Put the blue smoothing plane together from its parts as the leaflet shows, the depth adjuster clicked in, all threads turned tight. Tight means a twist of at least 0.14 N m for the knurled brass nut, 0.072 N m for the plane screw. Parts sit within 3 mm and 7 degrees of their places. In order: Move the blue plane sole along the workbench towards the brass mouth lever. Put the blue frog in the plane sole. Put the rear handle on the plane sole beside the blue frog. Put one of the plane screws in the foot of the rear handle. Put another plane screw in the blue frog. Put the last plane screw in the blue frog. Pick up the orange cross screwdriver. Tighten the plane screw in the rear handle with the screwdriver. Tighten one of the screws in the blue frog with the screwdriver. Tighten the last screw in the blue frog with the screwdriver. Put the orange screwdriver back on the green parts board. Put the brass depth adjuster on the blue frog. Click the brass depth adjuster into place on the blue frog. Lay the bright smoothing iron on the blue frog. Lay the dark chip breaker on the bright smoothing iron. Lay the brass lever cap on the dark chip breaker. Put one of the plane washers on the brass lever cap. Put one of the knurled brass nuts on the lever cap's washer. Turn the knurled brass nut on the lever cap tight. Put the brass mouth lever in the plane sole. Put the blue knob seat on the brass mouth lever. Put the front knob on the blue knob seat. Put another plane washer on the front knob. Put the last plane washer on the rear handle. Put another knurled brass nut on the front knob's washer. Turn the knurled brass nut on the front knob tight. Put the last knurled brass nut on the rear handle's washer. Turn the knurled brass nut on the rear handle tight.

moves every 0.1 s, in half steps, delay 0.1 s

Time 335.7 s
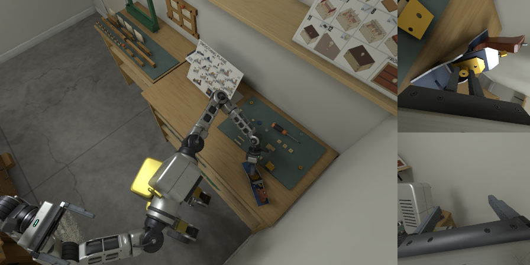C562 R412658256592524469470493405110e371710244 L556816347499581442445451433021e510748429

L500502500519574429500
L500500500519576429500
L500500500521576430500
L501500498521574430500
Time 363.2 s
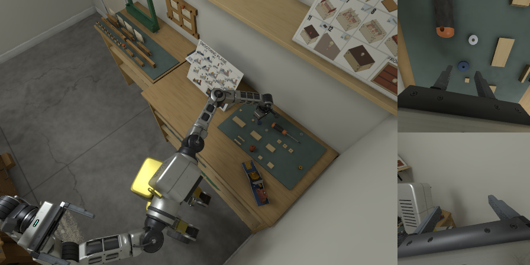C562 R412658256592524469470493405110e371710243 L578820435500600500419500442052e508746430

L500538500
L500524500
L500512500
L500504500
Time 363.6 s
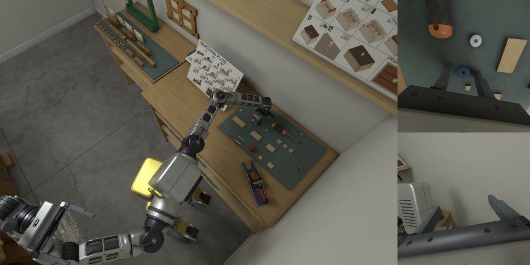C562 R412658256592524469470493405110e371710243 L578826435500600500419500442052e509748430

hold
hold
L500500500500500500471
hold
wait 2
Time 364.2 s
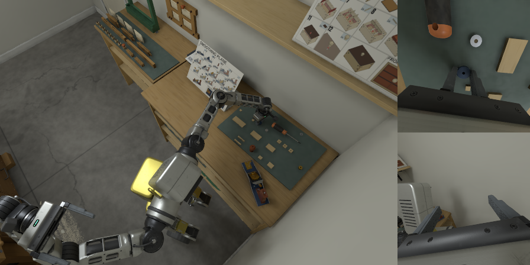C562 R412658256592524469470493405110e371710243 L578826435500600500419500442030e509748430

hold
L500500500500500500491
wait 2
L500486500
L500466500
L500438500
L498416496
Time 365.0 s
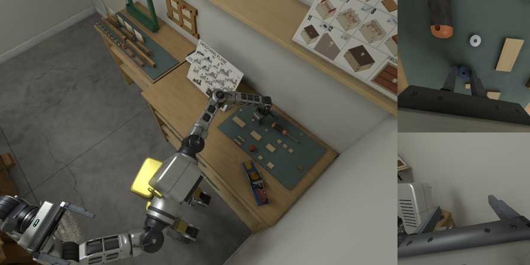C562 R412658256592524469470493405110e371710243 L578821435500600500419500442030e508746431

L493412481500504500500
L484426460499506502500
L474454432499510502500
L466478407500514500500e478494510
